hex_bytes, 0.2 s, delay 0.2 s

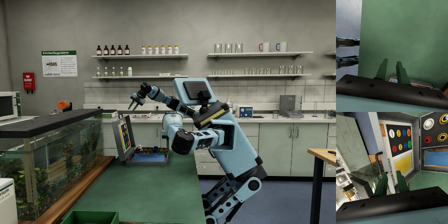R -294 179 1703, -59 81 1, 81 59 -2, 25. L 15 395 1328, -1 100 1, -100 -1 2, 25. Base. Camera 579, 0 12 99, 100 1 0

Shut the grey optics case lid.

80478388A88780880AC658068007FF800800800C66800800800
